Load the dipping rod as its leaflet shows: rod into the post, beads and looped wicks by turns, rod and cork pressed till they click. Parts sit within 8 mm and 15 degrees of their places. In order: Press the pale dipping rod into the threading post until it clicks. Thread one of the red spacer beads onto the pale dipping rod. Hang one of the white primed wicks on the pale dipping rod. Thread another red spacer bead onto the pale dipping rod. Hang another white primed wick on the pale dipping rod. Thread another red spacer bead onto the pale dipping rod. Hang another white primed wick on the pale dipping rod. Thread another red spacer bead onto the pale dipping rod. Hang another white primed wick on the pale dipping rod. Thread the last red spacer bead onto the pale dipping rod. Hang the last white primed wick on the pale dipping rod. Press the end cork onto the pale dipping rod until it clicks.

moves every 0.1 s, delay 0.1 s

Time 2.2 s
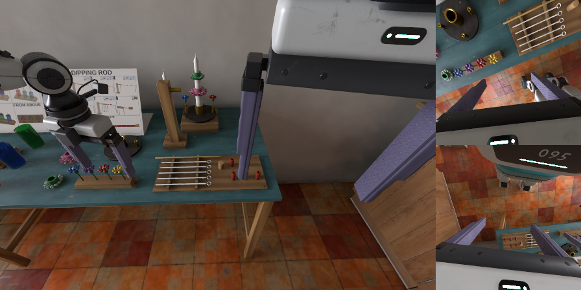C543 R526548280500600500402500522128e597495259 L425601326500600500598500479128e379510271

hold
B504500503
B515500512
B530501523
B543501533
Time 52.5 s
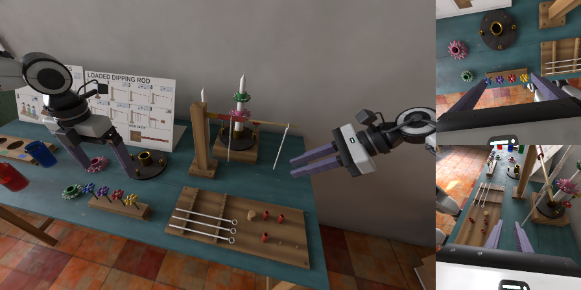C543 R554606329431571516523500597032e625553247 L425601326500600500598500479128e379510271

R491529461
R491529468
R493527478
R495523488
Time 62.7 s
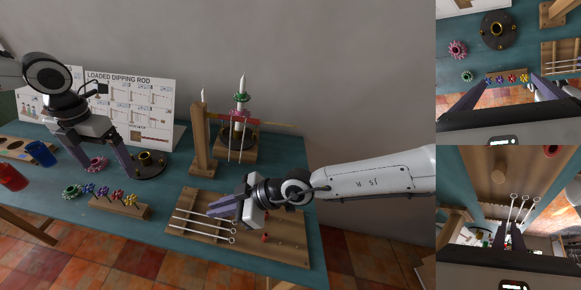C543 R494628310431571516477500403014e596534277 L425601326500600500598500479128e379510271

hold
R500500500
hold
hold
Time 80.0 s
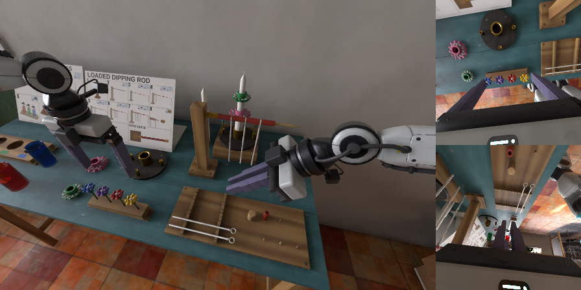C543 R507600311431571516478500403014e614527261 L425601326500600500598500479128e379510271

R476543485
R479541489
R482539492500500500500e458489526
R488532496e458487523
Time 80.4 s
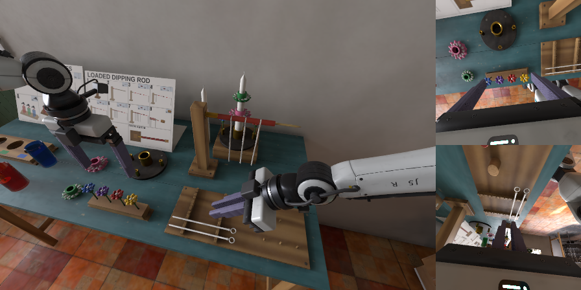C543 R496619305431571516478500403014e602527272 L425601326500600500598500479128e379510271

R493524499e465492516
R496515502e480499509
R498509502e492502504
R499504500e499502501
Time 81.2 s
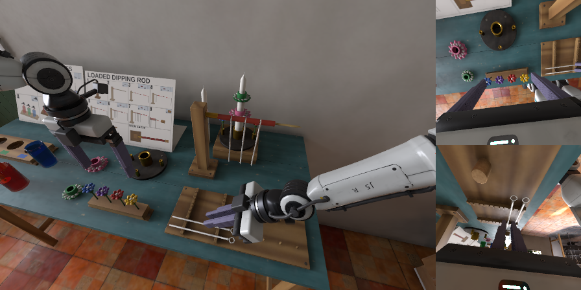C543 R493629304431571516478500403014e588526279 L425601326500600500598500479128e379510271

R500500500
R500502500
R500510500
R500517500
R500518500
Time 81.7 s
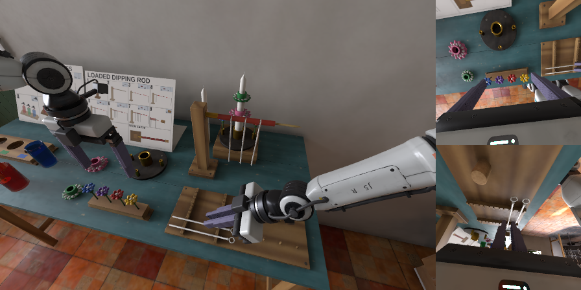C543 R493631304431571516478500403014e587527280 L425601326500600500598500479128e379510271

R500515500
R500509500
hold
hold
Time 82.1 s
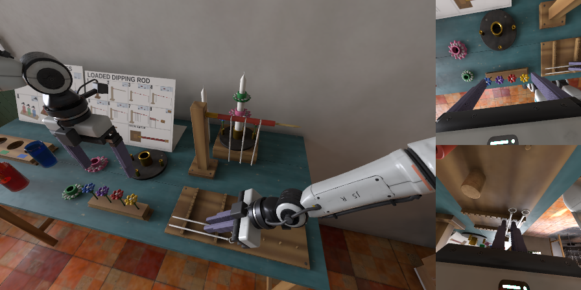C543 R493638304431571516478500402014e586533281 L425601326500600500598500479128e379510271

R500499500500500500486
R500500500
hold
hold
hold
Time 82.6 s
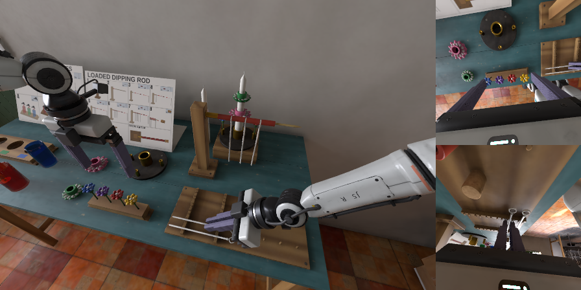C543 R493638304431571516478500402003e587533281 L425601326500600500598500479128e379510271

hold
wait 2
R501489500
R503477499500499500500
R508467500504496499500
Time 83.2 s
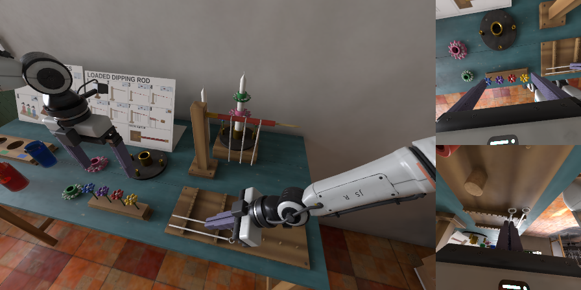C543 R493634304431571516478500402003e587531280 L425601326500600500598500479128e379510271

R513461501509491498500
R521463503518480496500e548504473
R529470506528471494500e559525465
R535479509533466493500e553536463
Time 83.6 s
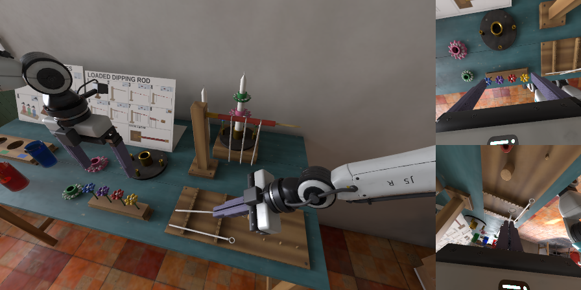C543 R501619305431571516500522402003e600525273 L425601326500600500598500479128e379510271

R538485510534465492500e542532464
R538487510534465492500e532526467
R538488510534465492500e524518471
R539488510534464492500
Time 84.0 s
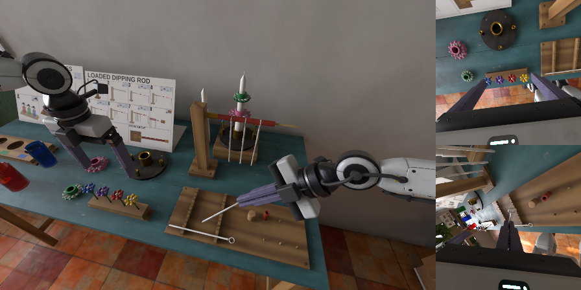C543 R518612310431571516549562439003e619538257 L425601326500600500598500479128e379510271

R538488510535464492500
R538488510535464492500
R538488510534464492500
R538488511534464492500
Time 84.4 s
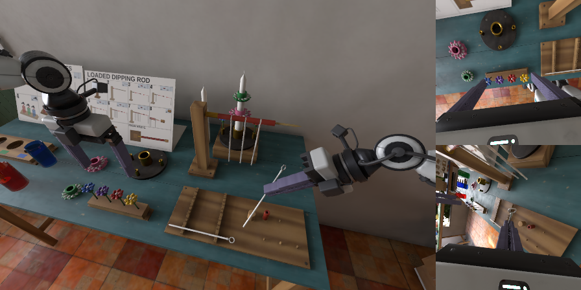C543 R535606314431571516572568510003e626544246 L425600326500600500598500479128e379510271

R538488513535465492500
R536488516535465492500
R534489519534465492500e499503501
R531491526532466492500e494500512
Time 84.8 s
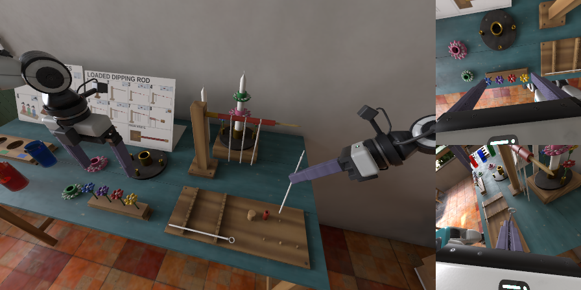C543 R551600321431571516555537575003e629547241 L425600326500600500598500479128e379510271

R527492534530469493500
R520494539520480495500
R512497540510491497500
R504498535504497498500
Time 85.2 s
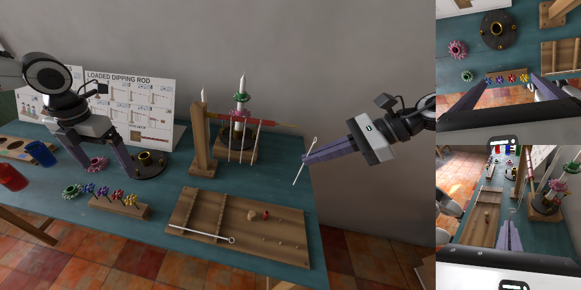C543 R562597335430570515524503597003e624548249 L425601326500600500598500479128e379510271

R498498526
R495499516
R495500508
R497501504
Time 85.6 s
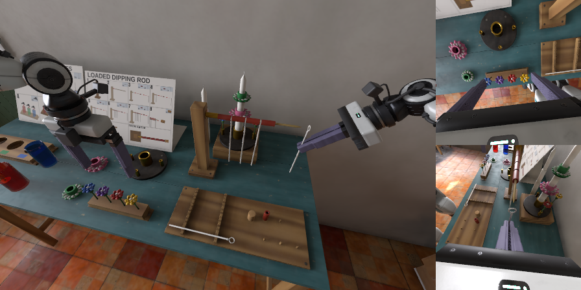C543 R561597345431571515522501598003e616548260 L425601326500600500598500479128e379510271

hold
R500500500
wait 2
R495500500
R491499500
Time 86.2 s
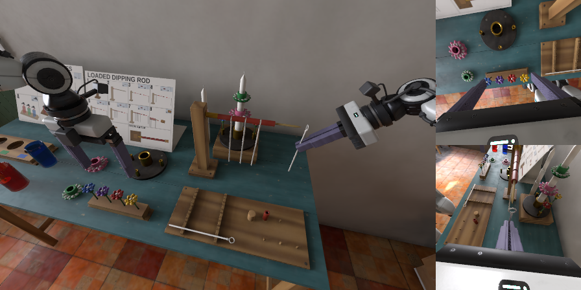C543 R561597346431571516523500597003e616548260 L425601326500600500598500479128e379510271

R489500501
R489500502
R488500503
R486500503
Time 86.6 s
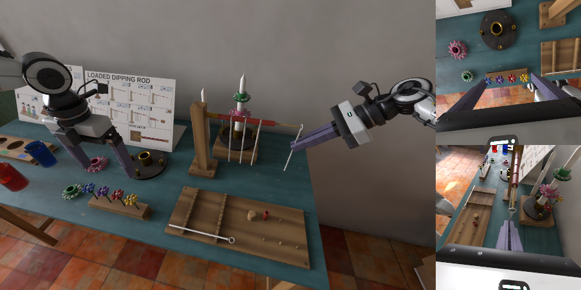C543 R557597346431571516523500597003e615548261 L425601326500600500598500479128e379510271

R485500503
R487500504
R490500503
R492501502501500500529
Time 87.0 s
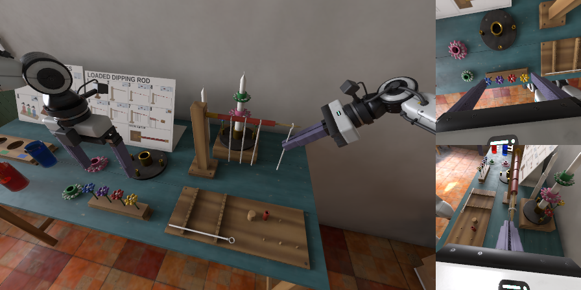C543 R551597347431571516523500597003e613548264 L425601326500600500598500479128e379510271

hold
hold
hold
hold
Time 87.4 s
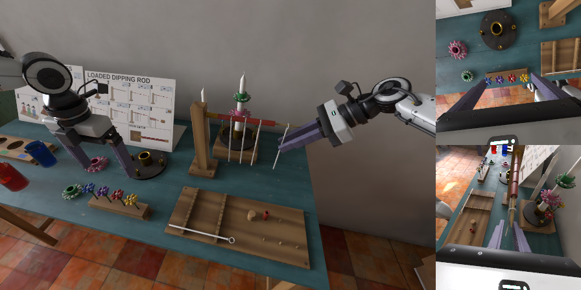C543 R548597348431571516522500597032e612549264 L425601326500600500598500479128e379510271

hold
hold
hold
R510500495
R519502488
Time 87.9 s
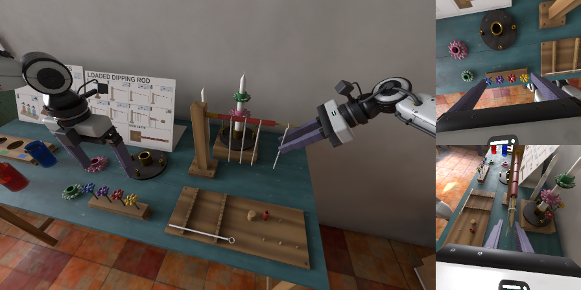C543 R549597348431571516522500597032e612549264 L425601326500600500598500479128e379510271

R514509477
R502517467
R489523462
R481525460e516506475
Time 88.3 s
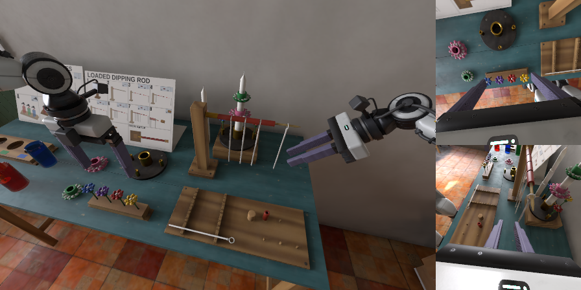C543 R553602336431571517523499597032e620551255 L425601326500600500598500479128e379510271

R478526460e513506477
R478527461e510506480
R480529464
R482528470
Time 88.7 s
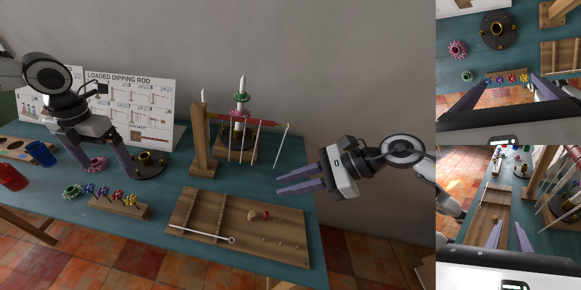C543 R543614319431571517523499597032e626554245 L425601326500600500598500479128e379510271

R487526480
R491522489
R495515495
R498509498
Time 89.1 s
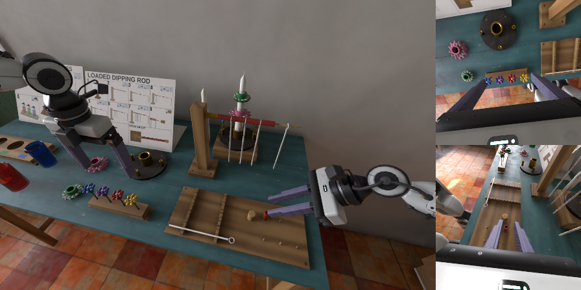C543 R538625311431571516523499597032e627558241 L425601326500600500598500479128e379510271

R499505500
hold
hold
R501500500
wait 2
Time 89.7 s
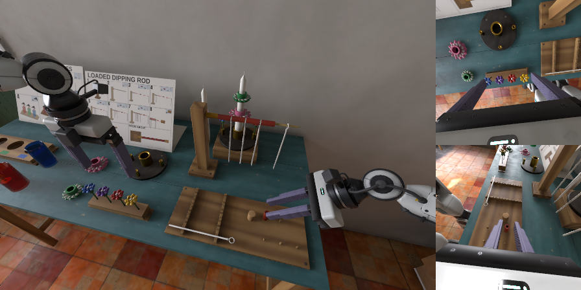C543 R538627311431571516522500597032e626559241 L425601326500600500598500479128e379510271

R498510500
R496520501
R496522501
R497517500
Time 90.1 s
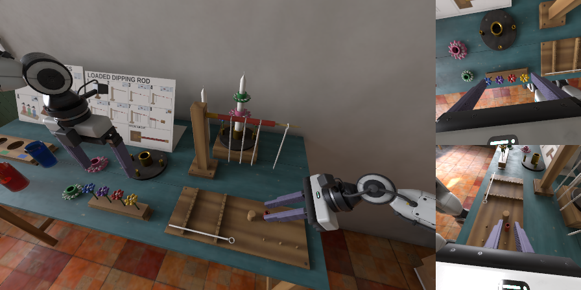C543 R537632311431571516522500597032e625561242 L425601326500600500598500479128e379510271

R499510500
R500503500500500500500
hold
R500500500500500500468
hold
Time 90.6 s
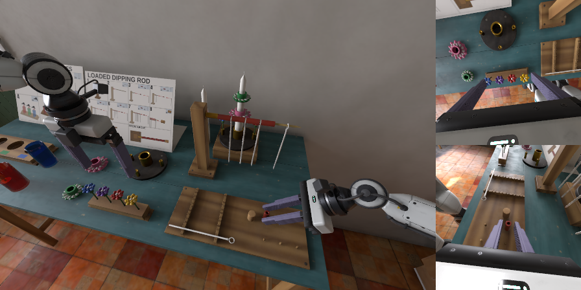C543 R536636311431571516522500597032e624563243 L425601326500600500598500479128e379510271

hold
hold
hold
hold
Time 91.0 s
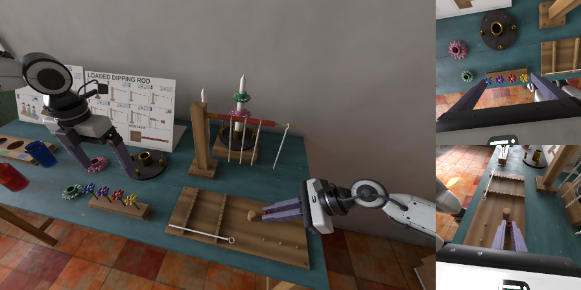C543 R536636311431571516522500597015e624563243 L425601326500600500598500479128e379510271

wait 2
R500488500
R500476500498501500500
R502467501492507502500
R503462502485515504500e507477499
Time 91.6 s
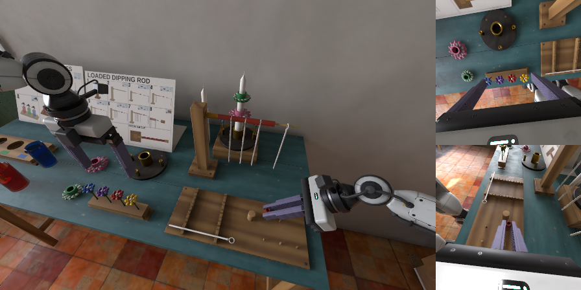C543 R536632311431571516523500597015e625561243 L425601326500600500598500479128e379510271

R506463505476525506500e506477500
R510468507468532507500e504481500
R513473510465535508500e502482502
R516475513465536509500
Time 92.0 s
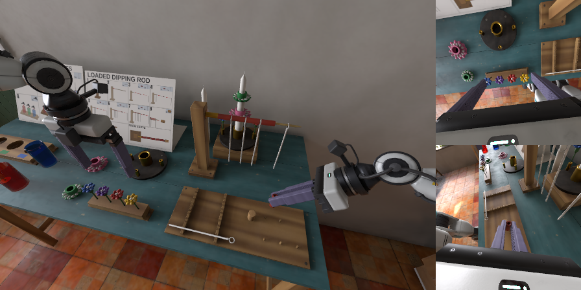C543 R539615313431571516553535577015e627552242 L425601326500600500598500479128e379510271

R519478514465536509500
R521480515465536508500
R521481515465536508500
R521481516466535508500
